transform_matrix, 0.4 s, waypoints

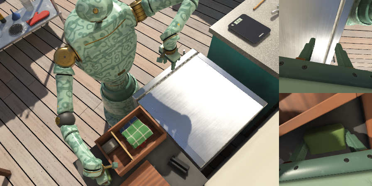R 582 -438 20, 0 0 -100, 98 -20 0, 85. L 397 179 211, 0 0 -100, -100 -1 0, 50. Base. Camera 901 -306 1177, -43 23 -87, 62 77 -10
right matrix: 0.202 0.979 0.003 0.582 0.979 -0.202 -0.003 -0.438 -0.002 0.004 -1.000 0.020; gripper: 0.085
left matrix: 0.011 -1.000 0.002 0.397 -1.000 -0.011 0.000 0.179 0.000 -0.002 -1.000 0.211; gripper: 0.050
base: 0.000 0.000 0.000

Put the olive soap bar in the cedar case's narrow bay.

right matrix: 0.203 0.979 0.005 0.583 0.979 -0.203 -0.004 -0.438 -0.002 0.006 -1.000 0.041; gripper: 0.081
